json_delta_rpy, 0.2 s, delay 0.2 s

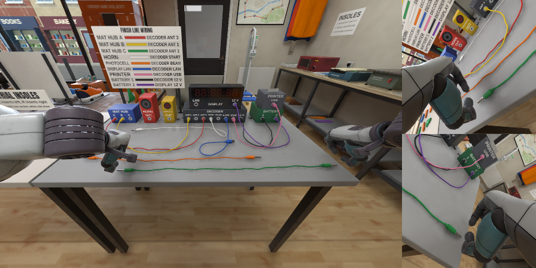R 635 -512 59, 8 -37 -93, 100 1 8, 7, tips 24 39 133, 26 78 136, 9 54 93. L 609 297 59, 7 37 -92, -99 -4 -9, 6, tips 24 -39 133, 26 -77 135, 8 -54 93. Base. Head 0 33. Camera 267 0 397, 84 0 -55, 0 -100 0

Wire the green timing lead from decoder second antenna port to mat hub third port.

{"right": {"position": {"x": 1.4, "y": 5.4, "z": -11.6}, "rotation": {"roll": -6.3, "pitch": -0.1, "yaw": -0.9}}, "left": {"position": {"x": 2.0, "y": -7.6, "z": -12.4}, "rotation": {"roll": 6.3, "pitch": 0.3, "yaw": 1.2}}}
